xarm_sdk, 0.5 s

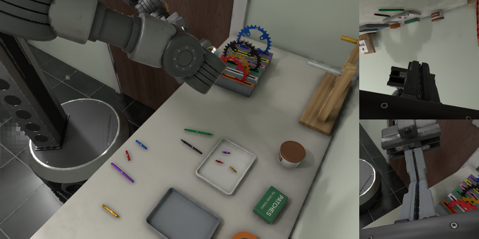R 575 -324 147, -8 87 -48, 85 31 42, 4. L 573 -298 133, 42 -89 -17, 85 32 42, 3. Camera 527 -906 594, 3 63 -78, 100 -8 -3
right.set_servo_cartesian([575.4, -323.9, 147.2, 139.1, -50.2, 143.7])
right.set_gripper_position(28)
left.set_servo_cartesian([573.0, -298.3, 132.9, 112.2, 63.0, 45.1])
left.set_gripper_position(25)

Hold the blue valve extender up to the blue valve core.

right.set_servo_cartesian([572.8, -342.2, 151.7, 139.3, -50.1, 143.6])
right.set_gripper_position(105)
left.set_servo_cartesian([573.1, -298.2, 133.0, 112.2, 62.9, 45.1])
left.set_gripper_position(1)
